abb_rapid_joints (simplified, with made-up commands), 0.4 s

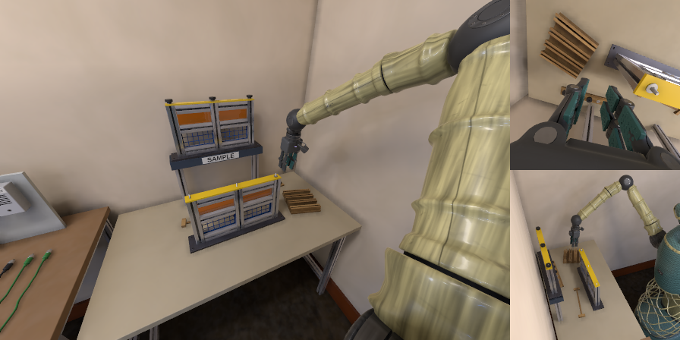R joints 164 39 -7 102 138 51 8, 683 -561 280, 16 -1 -99, 8 100 1, 32. Torso joints 555. Base. Head -31 30. Camera 127 -48 679, 74 -44 -50, -51 -86 0
MoveAbsJ [163.8,39.3,-7.1,102.3,137.6,50.6,7.8], v10, fine, tool0;
g_MoveTo 32.3;
Set_torso [555.1];
Set_base [0.0,0.0,0.0];
Set_head [-30.9,30.0];

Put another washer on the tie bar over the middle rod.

MoveAbsJ [151.8,37.6,-1.9,98.3,137.7,43.5,10.1], v300, fine, tool0;
g_MoveTo 35.3;
Set_base [-0.1,0.0,0.0];
